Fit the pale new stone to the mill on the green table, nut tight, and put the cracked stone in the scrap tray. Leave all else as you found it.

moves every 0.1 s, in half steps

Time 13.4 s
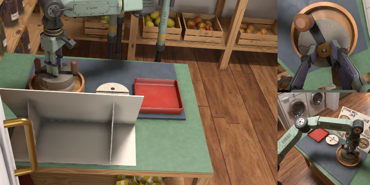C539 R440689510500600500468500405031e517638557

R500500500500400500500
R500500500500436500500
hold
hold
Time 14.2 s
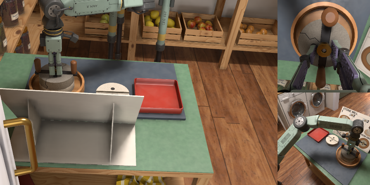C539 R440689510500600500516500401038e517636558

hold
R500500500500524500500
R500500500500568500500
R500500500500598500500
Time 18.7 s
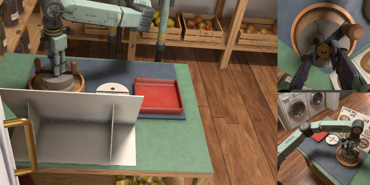C539 R441689510500600500574500432031e517653551

R498500499500392500500
R498500499498392499500
R499500497498394499500
R499500497500394500500
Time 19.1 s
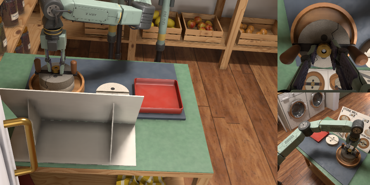C539 R440689510500600500599500516031e517650552

R499500497500390500500
R499500497500390500500
R501500498500392500500
R501500498500392500500
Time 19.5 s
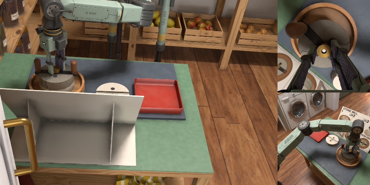C539 R440689510500600500555500584031e517648553

R501500498500392500500
R501500498500392500500
R503500499500392500500
R502500501500392500500
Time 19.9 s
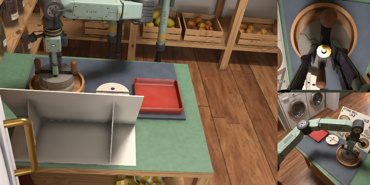C539 R440689509500600500475500597031e517645554

R502500501500394500500
R502500501500392500500
R502500501501394498500
R502500501501394498500
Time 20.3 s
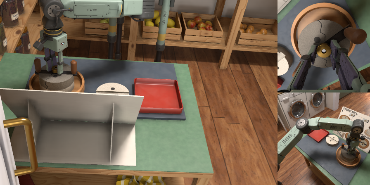C539 R441689509500600500413500549031e517642555

R501500503500392500500
R501500503500392500500e501494503
R501500503500392500500
R499500502500394500500
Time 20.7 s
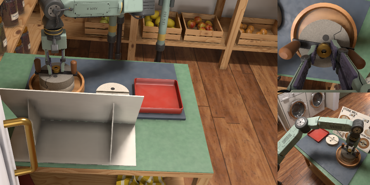C539 R441689509500600500405500468031e518639556

R499500502500392500500e499504497
R499500502500394500500
R499500502500392500500e499496502
R499500502500394500500
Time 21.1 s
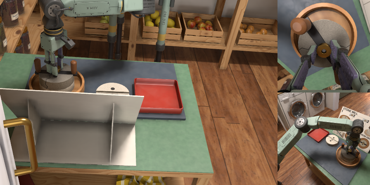C539 R441689510500600500459500409031e517639556

R497500501500392500500
R497500501500418500500
R497500501500462500500
R497500501500490500500
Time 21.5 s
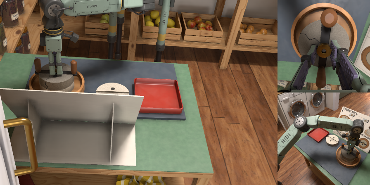C539 R441689510500600500516500401031e517636557

hold
hold
R497500501500502500515
R497500501500502500511
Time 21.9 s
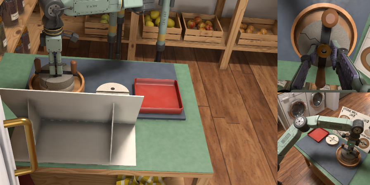C539 R441689510500600500517500401031e517636557

hold
hold
hold
hold
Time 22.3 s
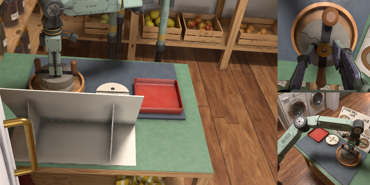C539 R440689510500600500516500401042e516636557

R501500498500524500500
R501500498500568500500
R502500501500598500500
R502500501502608501500
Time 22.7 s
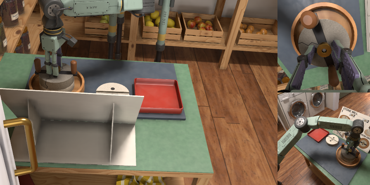C539 R441689510500600500462500407042e517638556

R500500500500606500500
R501500498500608500500
R500502500500610500500
R500500500500606500500
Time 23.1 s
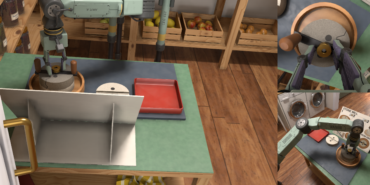C539 R441689510500600500407500464042e518642555

R500500500500608500500
R499500497500608500500
R498500499500606500500
R500500500500610500500
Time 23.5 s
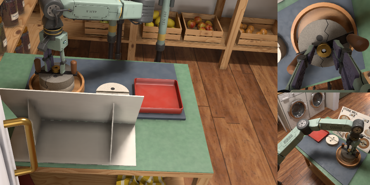C539 R441689509500600500411500545042e517645554

R500500500500608500500
R500500500500606500500
R498502499500606500500
R498500499500608500500
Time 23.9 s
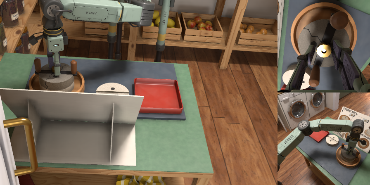C539 R440689509500600500473500596042e517648553

R500500500500606500500
R500500500500604500500
R500500500500606500500
R500500500500606500500
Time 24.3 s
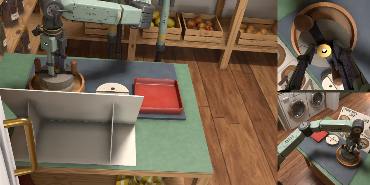C539 R440689509500600500551500586042e517650552

R499500502500606500500
R499500502500608500500
R500502500500608500500e499490502
R500502500500608500500
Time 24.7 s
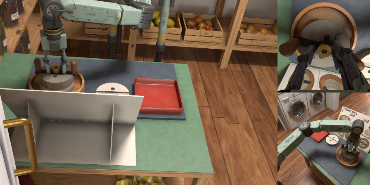C539 R440689509500600500598500521042e517651552

R500498500500606500500
R500500500500608500500
R500500500500608500500
R502500501500608500500
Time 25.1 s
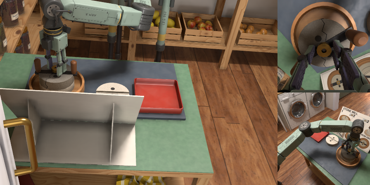C539 R440689510500600500582500443042e517652552

R499500502500582500500
R500500500500540500500
hold
R500500500500502500500
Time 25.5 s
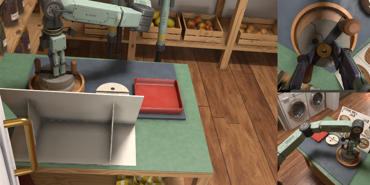C539 R440689510500600500563500423042e517653551

R500500500500500500500
hold
R500500500500500500478
hold
hold
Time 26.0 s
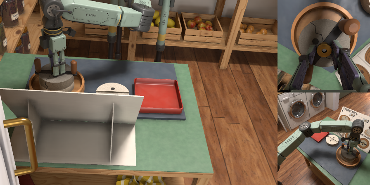C539 R440689510500600500563500422034e517653551

hold
hold
hold
hold
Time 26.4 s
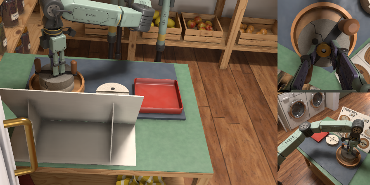C539 R440689510500600500563500422032e517653551

hold
R499500502500476500500
R499500502500432500500
R499500502500402500500
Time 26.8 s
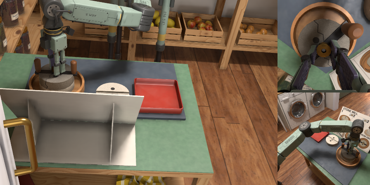C539 R440689509500600500579500439031e517652552

R499500502500392500500
R498500499500390500500
R498500499500392500500
R498500499500390500500
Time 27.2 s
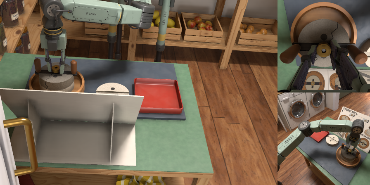C539 R441689509500600500599500516031e517650552

R498500499500390500500
R498500499500392500500
R498500499500392500500
R498500499500392500500
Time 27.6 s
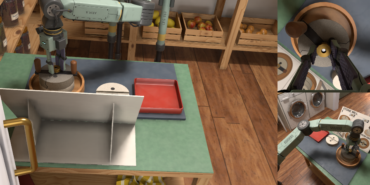C539 R441689510500600500555500583031e517648553

R498500499500390500500
R498500499500392500500
R500500500500392500500
R500500500500392500500
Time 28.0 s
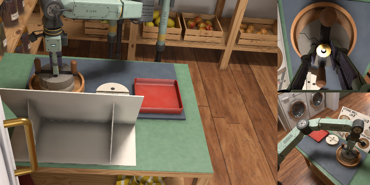C539 R441689510500600500476500597031e517645554

R500500500500392500500
R500500500500392500500
R500500500500390500500
R500500500500392500500
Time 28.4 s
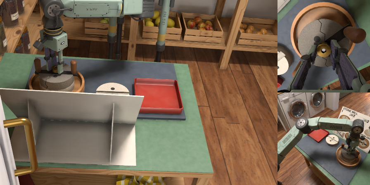C539 R441689510500600500412500548031e517641555

R500500500500392500500
R500500500500392500500
R500500500500392500500e501502498
R500500500500392500500
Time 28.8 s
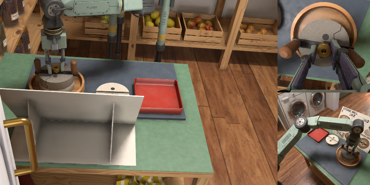C539 R440689510500600500405500468031e517639556

R500500500500394500500e499496502
R500500500500392500500e499506497
R500500500500394500500
R500500500500392500500
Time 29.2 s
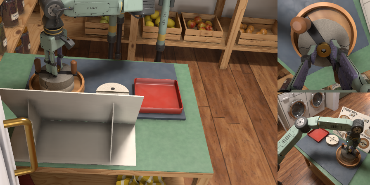C539 R440689510500600500459500409031e517639556

R499500502501394498500
R499500502500416500500
R499500502500460500500
hold
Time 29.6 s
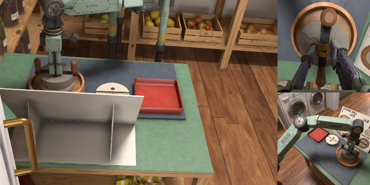C539 R440689510500600500515500401031e517636558

hold
R499500502500502500515
R499500502500502500511
hold
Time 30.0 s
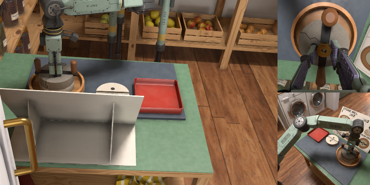C539 R440689510500600500516500401035e517636558

hold
R501500498500508500500
R501500498500546500500
R502500501500586500500
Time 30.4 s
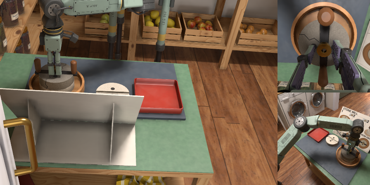C539 R440689510500600500500500400042e517637557

R502500501501602498500
R500500500501606498500
R501502498500606500500
R501500498500606500500
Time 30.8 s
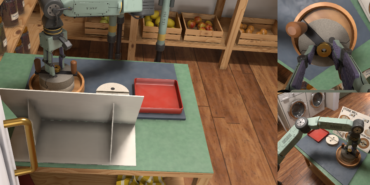C539 R441689510500600500428500431042e517640556

R500500500500606500500
R500500500500610500500
R500500500500608500500
R501500498500606500500
